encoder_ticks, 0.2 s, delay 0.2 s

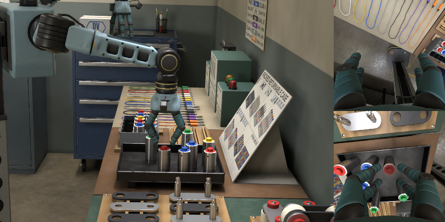R joints 64 111 -78 94 -81 77 13, 284 -616 141, 0 0 -100, -87 50 0, 32, tips 19 -24 131, 19 24 131, -19 24 131, -19 -25 131. L joints 124 41 -104 95 -64 97 -38, 465 173 337, 0 0 -100, 0 -100 0, 112, tips 19 66 131, 19 -66 131, -19 -66 131, -19 66 131. Torso joints 703. Base. Camera -364 -1911 603, 43 86 -26, 90 -44 3
2778,3313,1156,3119,1121,2922,2194,32,19,-24,131,19,24,131,-19,24,131,-19,-25,131,3458,2520,865,3135,1318,3149,1621,112,19,66,131,19,-66,131,-19,-66,131,-19,66,131,703,0,0,2048

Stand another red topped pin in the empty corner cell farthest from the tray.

2763,3296,1122,3110,1118,2874,2202,22,19,-19,131,19,19,131,-19,20,131,-19,-20,131,3458,2518,865,3133,1318,3149,1621,112,19,66,131,19,-66,131,-19,-66,131,-19,66,131,703,0,0,2048
